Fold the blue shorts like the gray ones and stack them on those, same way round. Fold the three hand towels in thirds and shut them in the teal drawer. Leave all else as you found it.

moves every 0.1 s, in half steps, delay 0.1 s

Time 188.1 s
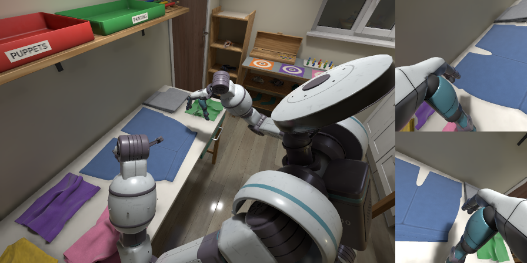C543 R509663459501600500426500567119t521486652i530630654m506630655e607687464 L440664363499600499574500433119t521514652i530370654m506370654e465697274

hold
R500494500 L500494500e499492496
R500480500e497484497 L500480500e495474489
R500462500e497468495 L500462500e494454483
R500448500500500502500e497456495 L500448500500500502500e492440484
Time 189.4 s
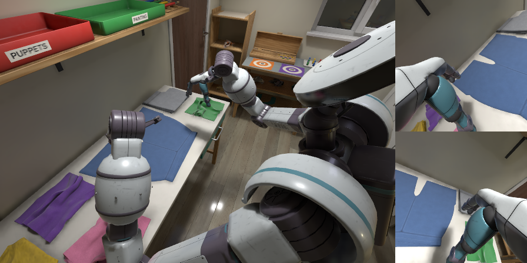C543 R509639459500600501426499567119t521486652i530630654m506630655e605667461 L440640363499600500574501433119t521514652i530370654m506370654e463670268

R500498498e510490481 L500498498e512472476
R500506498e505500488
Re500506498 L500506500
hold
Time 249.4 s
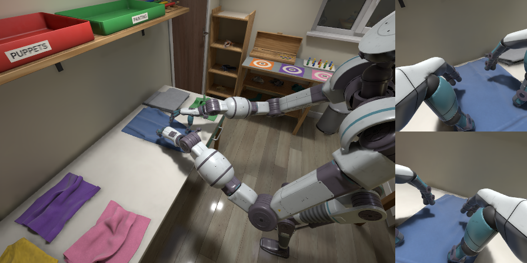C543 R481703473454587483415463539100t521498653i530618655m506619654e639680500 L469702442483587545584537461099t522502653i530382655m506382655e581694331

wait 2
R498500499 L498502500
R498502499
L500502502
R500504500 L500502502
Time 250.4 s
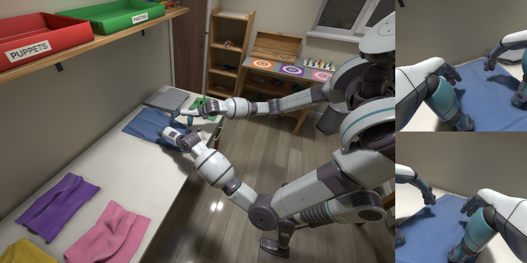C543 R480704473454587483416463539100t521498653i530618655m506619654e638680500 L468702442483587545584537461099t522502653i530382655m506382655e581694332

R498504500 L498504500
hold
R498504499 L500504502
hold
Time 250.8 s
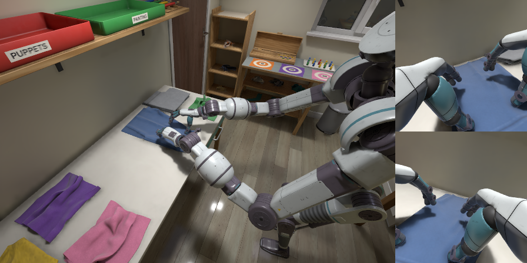C543 R480704473454587483416463539100t521498653i530618655m506619654e638680499 L468703443483587545584537461100t522502653i530382655m506382655e581694332

hold
Lt500501500
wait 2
R504502499 L502502500
R509504496 L508502498
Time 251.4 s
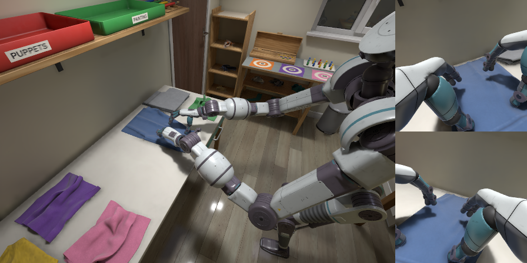C543 R480704473454587483415463539100t521498653i530618655m506619654e638680499 L468703443483587545584537461100t521502653i530382655m506382655e581694332

R515504492 L515504494
R522504488 L522506490
R525508485t499498499 L526508489t499502500
R527510485t499497499 L529510491t499503500
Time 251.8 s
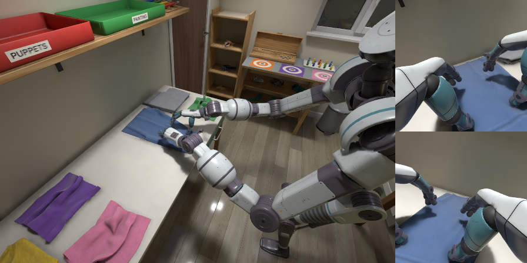C543 R483705471454587483416463539097t522500654i530618655m506619654e640682499 L472703441483587545584537461097t522500654i530382655m506382655e583696331

R527510485 L529510491t499505500
R527512485t499493499 L527512491t499507499
R527512485t499492499 L527512491t498508499
R526514487t499490499 L529514491t498510498
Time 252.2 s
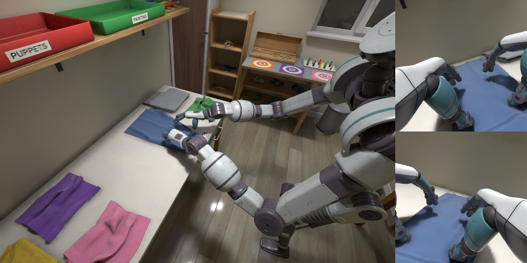C543 R490705468454587483415463539094t522503654i530618655m506619654e646685499 L478703439483587545584537461095t522497655i530382655m506382655e588698327

R526516487t498489498 L528514489t498511498
R527516485t497488498 L528516489
R529516484t497487498 L529516491t497512497
R529518484502500501500t496485498 L529516491t497513497
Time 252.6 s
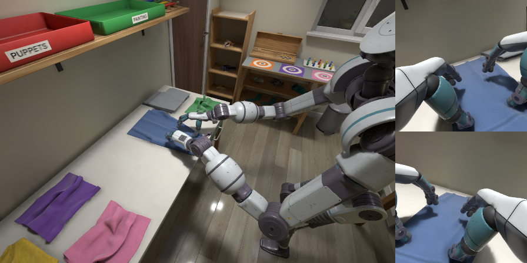C543 R495705465454587483415464539095t523503654i530618655m506619654e651687498 L484704436483587545585537461095t523498654i530382655m506382655e592700324

R527518485t496485497 L529516491t496514497
R527520485t495484497 L528518489t496514497
R530522486t495484496 L528518489
R530522486t494483496 L526518489t495514497
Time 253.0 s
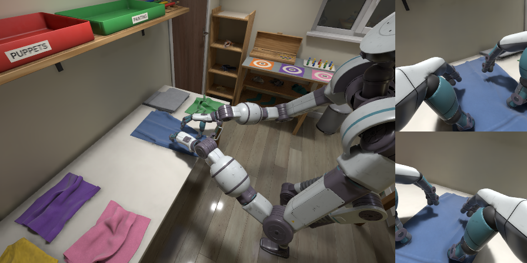C543 R500705462454587483415463539096t523502654i530618655m506619654e654688498 L489704434483588545585536461097t523500654i530382655m506382655e595701322

R526522487t494482496 L525520492
R520520489t494482496 L519518493t495513497
R511520495t493482496 L511518495
R503522497 Lt494512497
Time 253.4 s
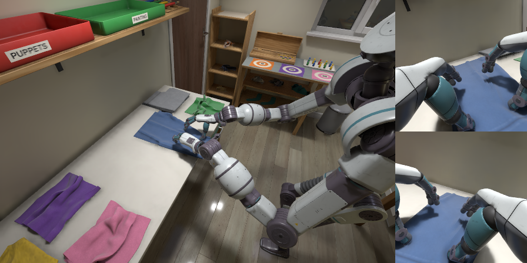C543 R505705460455587483415464539099t523499653i530618655m506619654e659690498 L493704432484588545585536461100t522503653i530382655m506382655e599703319

R500522500t493483496 Lt494512497
Rt493484495
hold
Rt493486495 Lt494510497
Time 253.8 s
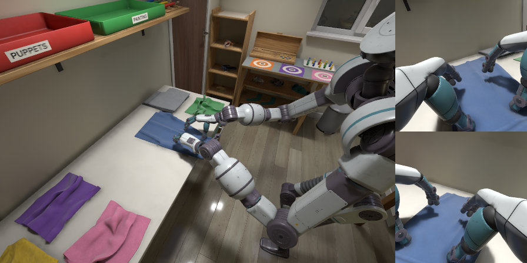C543 R505705460455588482415464539102t522496653i530618655m506619654e658690498 L494703432484588545585536461101t522504653i530382655m506382655e599703319

Rt493487496
Rt493489496 Lt493510497
R502512500503500505500t493490497 L501510498503500505500t493509497
R503492497506500509500t493492497 L502492493505500511500
R511472495510500514500 L505476488506500517500
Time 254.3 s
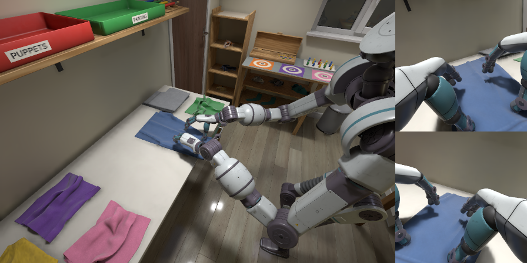C543 R506704460454587483415464539103t521495652i530618655m506619654e659690497 L494703432483587546585536462103t521506652i530382655m506382655e600703319

R520458489512500522500t496494498 L513464486510500522500t496504498
R535462483513500526500t503505502i500499500m500499500e553520482 L530464482513500528500t503494502i500501500
R553478474514500530500t505513504e575532471 L551480475514500530500t505485504i500505501m500502500
R569492470514500531500t505510503i500501500e597542452 L566494469514500531500t505490503i500501500m500501500
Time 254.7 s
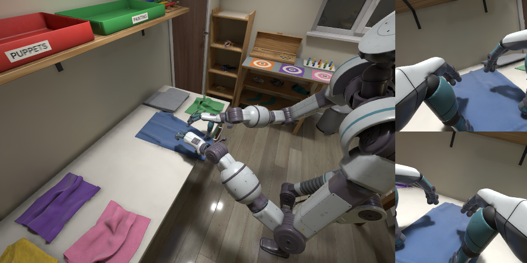C543 R510697457442581490422449535106t517491651i530618655m506618654e665693495 L497696429470580551578552464106t518509651i530383655m506382655e606705315

R580502465515500533500t503507502i501500500e613548432 L579502463514500531500t503490502i500503501m500502500
R583500462515500533500t502510501i500495500m500496500e621546415 L587502461515500533500t501501500i500499500
R583504462515500533500t501501500i500499500m500498500e622544397 L587506461514498531500t501500500
R576506466513502534500t501500500m500499500e617544369 L578510466516498531500t500492501i500506500m500503500
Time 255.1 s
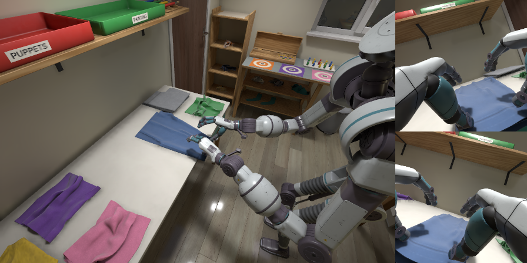C543 R528695449424564498438427527090t522504654i530615655m506616654e693704478 L515695421451564559562573472095t521500654i530385655m506384655e636708304

R563512472513502534500t500497500i500500499m500499500e606540333 L565514471516500531500t500500499i500500499m500501499
R545518480513500526500t500499500e579528341 L546516478513500526500t500497500i500501500m500502500
R522516488507500513500i500498500e540510424 L522510488t500485500i500509501m500507500
Re508498506 L506506499t500502500i500499500m500500501
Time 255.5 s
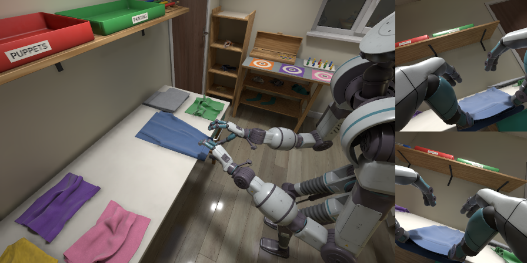C543 R538696444414550502451415521093t522501654i530615654m506615655e709709454 L524696416441550564548585478085t521494654i530388655m506387655e652708301

Re493490553 Lt500505499m500498500
Re491486568 L501504504500500500500
Re488482575
R501502498e485478580
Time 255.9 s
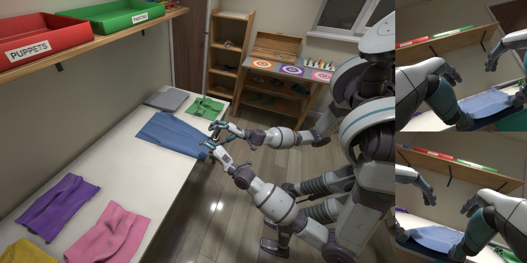C543 R537697445413550502452415522092t522502654i530615655m506615655e707707467 L524696417441550564548585478092t521498653i530386655m506385655e652708301

Re480474584
Re476472583
R506508499503500503500t500501500i500499500m500498500e482474568 L505508497501500504500t500499500i500501500m500501500
R521522493505500513500t500504500i500497500e503480545 L520520491505500513500t500495501
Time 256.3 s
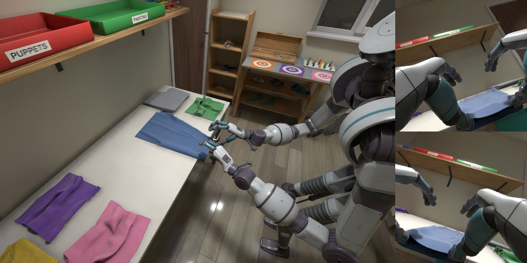C543 R537697445413550503452415522092t522502654i530614655m506615655e703703479 L524696417441549564548585479093t521498653i530386655m506385655e652708301

R533534485509500520500t500499500i500500499m500499500e518488520 L533534483510500522500t500498500i500500499
R537546482513500526500t500502500i500498500m500498500e513492511 L537548482513500528500i500499500
R531556486514500530500t500508500i500495500m500496500 L531556486514500530500t500492500i500505501m500503500
R516566492514500530500t500499500i500498500m500499500 L519566493514500530500t500500499i500503500m500501500
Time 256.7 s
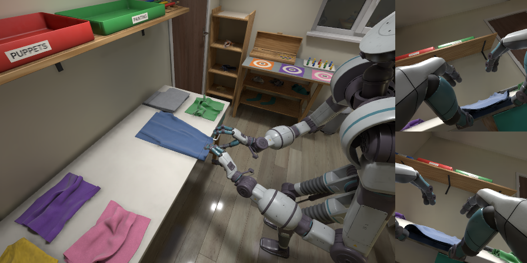C543 R545705442406533507468406514086t522505654i530611655m506612655e705699486 L531704413433532567531594486088t521495653i530386655m506387655e661707302

R501566498513498528500t500500499i500499500m500499500 L504566501513502528500t500498500i500502500m500501500
R490556502510498522500t500498500 L491558506510502522500t500503500i500500499m500501500
R484544504506500515500 L485544508506500515500
R486526503504500507500 L489526505504500507500
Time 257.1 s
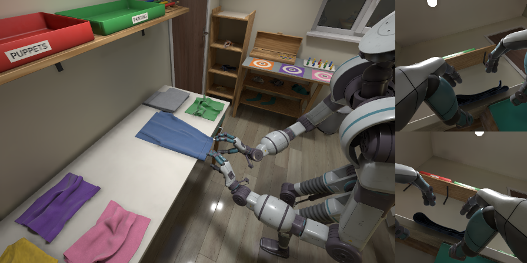C543 R544716442402516507484401507085t522505653i530611655m506611655e697700488 L530715414430516569515599493085t521494653i530389654m506388655e658709308

Lm500501500
hold
hold
R494498501i500499500m500499500 L495498503t500499500i500501500m500501500
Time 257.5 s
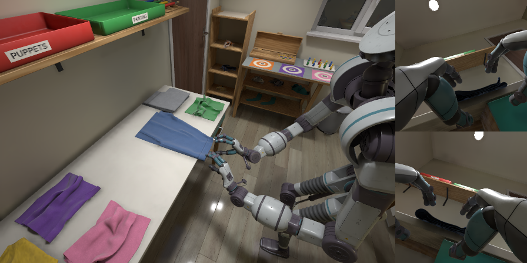C543 R543717442401515507485401506085t522505654i530611655m506611655e695700488 L530716414430514570514599494085t521495653i530389654m506389655e657709308

R486494503t500503500i500497500 L487496507i500503500m500502500
R479490505t500515500i500490500m500495500 L482492509t500497500i500504501m500501500
R477490506t500501500i500498500m500497500 L478490510t501487500i500509500m500504499
R475490506t500501500i500498500m500496500 L476488512t500498500i500503500m500503500
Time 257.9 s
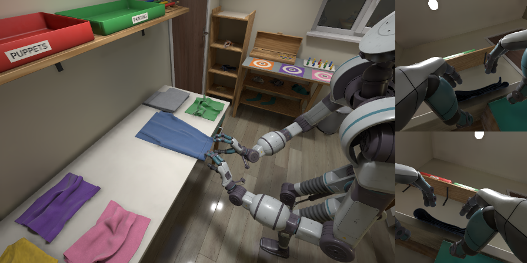C543 R539715443401515507485401506071t522514654i530604655m506607655e693700488 L526715416430514570514599494078t522491653i530394655m506391654e654710310

R475490506t500505500i500494500m500497500 L476490512t500497500i500502500m500505500
R473490509t501519498i500486499m500493499 L476492512t500499500i500502500m500501500
R473492509t500499500i500498500m500498500 L476494510t500489500i500508500m500503500
R473494509t499496500i500501500m500496500 L476496510t500499500i500503500
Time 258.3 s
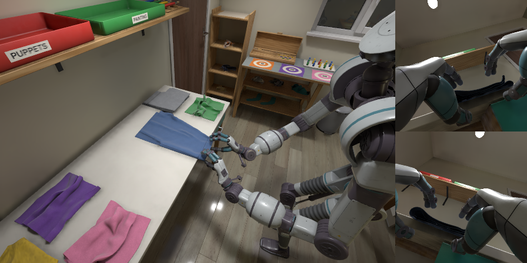C543 R534713445401515507485401506056t522522653i530595654m506602654e688700488 L521713418430514570514599494068t522485653i530399655m506395654e649710312

R473496509t499495500i500501500m500495500 L476496510t500498500i500504500m500505500
R478498510t500503500i500497500m500495500 L480498509t500498500i500503500m500505500
R485498508m500495500 L487500505m500505500
R495500503t500507500i500495500m500498500 L495500503m500505500
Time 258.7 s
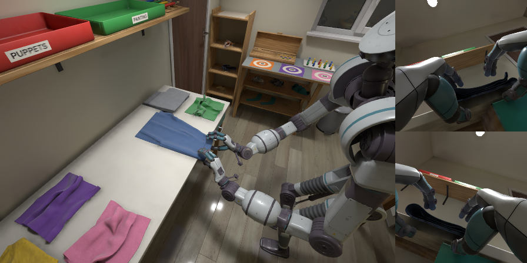C543 R529713447401515507485401506059t521517653i530597654m506598654e685700488 L517713420430514570514599494060t522482653i530403655m506400654e646711314

Rt501517498i500489499m500495499 Lt500495500i500504500m500502500
Rt500500499i500499500m500499500 L500500500t500485498i500510499m500505499
Rt500496500i500504500 Lt499500500i501500500m500501500
Rt499497501i500500501m500500501 Lt500502500i501500500m500501500
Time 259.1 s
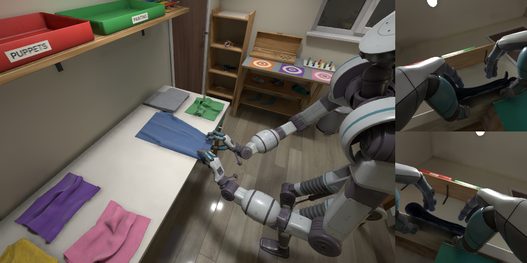C543 R529713447401515507485401506047t522525653i530591654m506594654e685700488 L517713420430515570514599494045t522473653i530410654m506404654e645711314

Rt500499500i500496500m500496500 Lt500502501i500501501m500503501
Ri500495500m500495500 Lt500496500m500504500
Ri500495500m500495500 Li499505500m500505500
Rt500499500i500495500m500495500 Lt500495500i500506500m500505500
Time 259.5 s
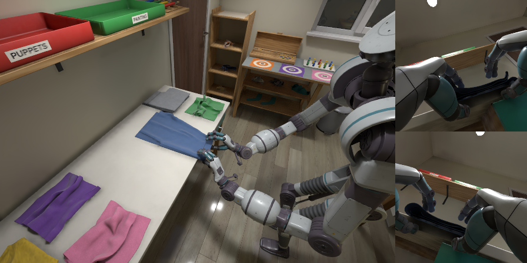C543 R529712447401515507485401506047t521522653i530589654m506591654e685700488 L517713420430515570514599494044t522474653i530411655m506408654e645711314

Ri500495500m500495500 Lt500496500i500506500m500505500
Ri500495500m500495500 Lt500496500i500506500m500505500
Ri500495500m500495500 Lt500496500i500506500m500505500
Ri500495500m500495500 Lt500496500i500506500m500505500
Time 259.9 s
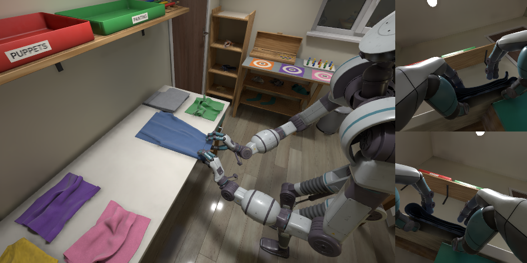C543 R529713447401515507485401506041t521521653i530582655m506584654e685700488 L517713420430515570514599494032t522469653i530419655m506414654e645711314

Ri500495500m500495500 Lt500496500i500506500m500505500
Ri500495500m500495500 Lt500501500i500507500m500505500
Ri500495500m500495500 Li500507500m500505500
Ri500495500m500495500 Li500507500m500505500
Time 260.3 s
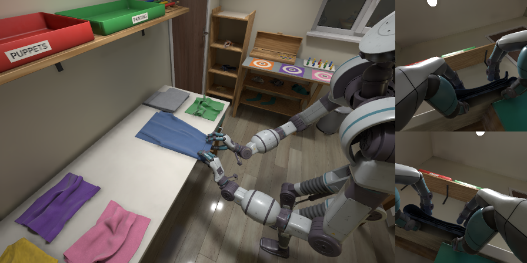C543 R529712447401515507485401506035t521521653i530576655m506578654e685700488 L517713420430515570514599494024t522468654i530427655m506420655e645711314

Ri500495500m500495500 Li500507500m500505500
Ri500495500m500495500 L500500500i500507500m500505500
Ri500494500m500495500 Li500508499m500505500
Ri500494500m500495500 Li500507499m500505500
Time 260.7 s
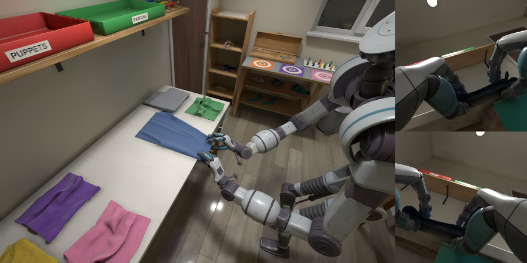C543 R529713447401515507485401506029t521521653i530570655m506572655e685700488 L517712420430514570514599494019t522469654i530434656m506426655e645711314

Ri500494500m500495500 Lm500506500
Ri500494500m500495500 Lm500506500
Ri500494499m500495500 Li500503499m500506500
Rm500495500 Lm500507499
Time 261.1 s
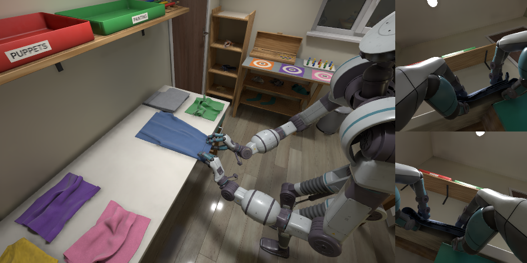C543 R529712447401515507485401506023t521521653i530563655m506566655e685700488 L517712420430514570514599494015t521470654i530437655m506431656e645711314

Rm500494500 Lm500507499
Rt501514499i500494498m500497498 Lt500489499i500506498m500504498
Rt500508500i500499500m500498499 Lt502475494i499515494m500508495
Rt500509500i500499500m500497499 Lt503461487i498523489m501513492
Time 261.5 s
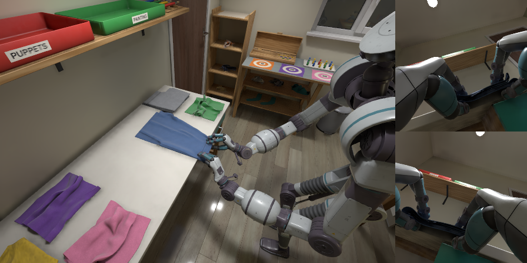C543 R529713447401515508485401506015t522526653i530561654m506564655e685700488 L517712420430514570514599494013t522469654i530439655m506433656e645711314

Rt500514498i499494498m500495498 Lt504457484i497526487m501516492
Rt502529493i499484493m501489495
Rt504542486i498476488m501485492 Lt505457484m502516493
R498500500t504543485i498477488 Lt505455484i498522489m503516493
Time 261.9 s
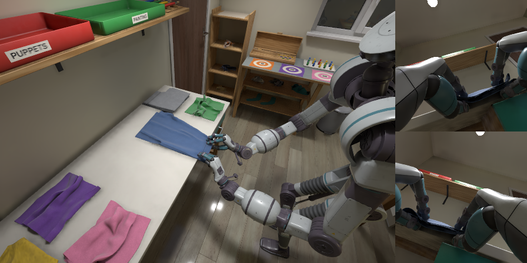C543 R529713447401516507485401506011t522527654i531555652m505562655e685700488 L517712420430514570514599494010t521469654i530443653m505434655e645711314

Rt504544485i497482490 Lt505455483m502517492
Rt505545485
Rt505546485i499484491 Lt505454483m500517492
hold
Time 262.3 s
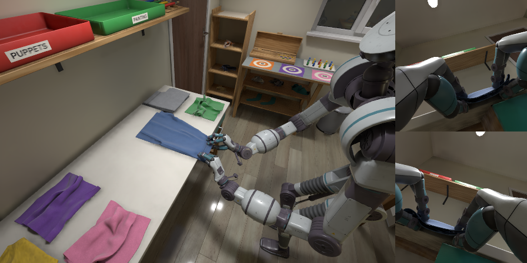C543 R529712446401515507485401506009t521528654i529553651m503562655e685700488 L518712420430514570514599494009t519469654i529445652m502436655e645711314

Rt505546484 Lt506453483
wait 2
R500500502 L499506496
R502500501 L501506496
R506500500 L503506495t507452482
R508500500 L504506493
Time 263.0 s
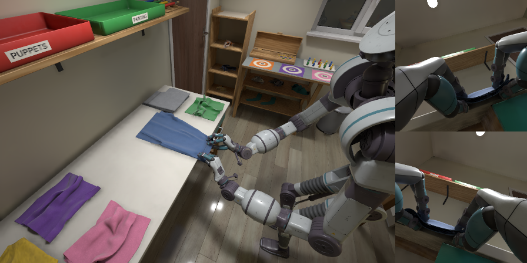C543 R529713446401515507485401506009t521528654i529553651m503562655e685700488 L518712420430514570513599494008t519469655i529445652m502435655e645711314

R510500498 L506506492
R510500498 L508506492
R506508499t504537486i499480490 Lt506459483
hold
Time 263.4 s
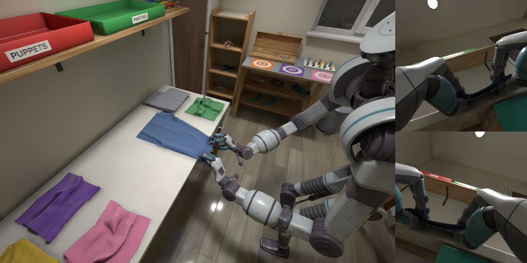C543 R531712446401515507486401506000t521537653i529557653m504558653e686700488 L519712419430514570513599494002t520462654i529442653m503438655e647711313

Ri499479489
hold
hold
hold
hold
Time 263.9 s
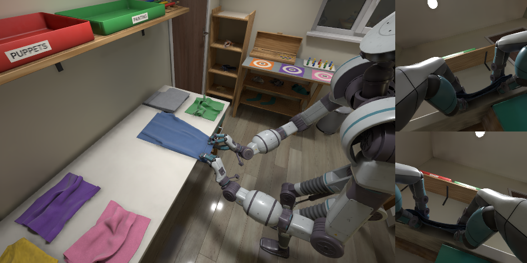C543 R531712446401515508486401505000t521538653i529557653m504558653e686700488 L519712419430514570513599494001t520462654i529442653m503439655e647711313

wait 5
R502494501 L500496498
R506480499498500499500 L501482496497500497500
R510464498e522502496 L506466492497500495500
R513452495498500499500e526502497 L512452491
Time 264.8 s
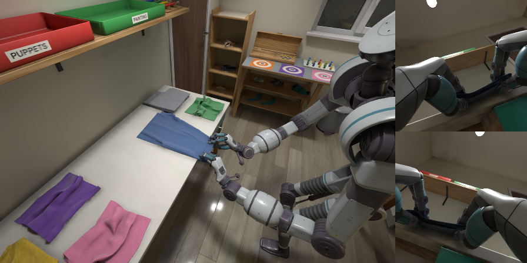C543 R532708445402516507485401507000t522538653i529557653m504557653e688700488 L520708419430516569515599493000t520462654i529442653m504441654e648710311

R517448494498500499500 L516446490
R517446496 L514446490
R516446496 L514448490
R516448496 L514446490
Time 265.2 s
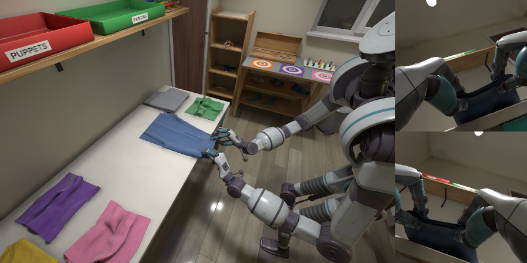C543 R535697444402517507484402508000t522538653i529557653m504556652e693700489 L523698417430517569516598492000t520462654i529442653m504442653e652710308

R517448496 L514446490
R519446493 L514446490
R517444496 L514446490
R517446496 L514446490500500500500
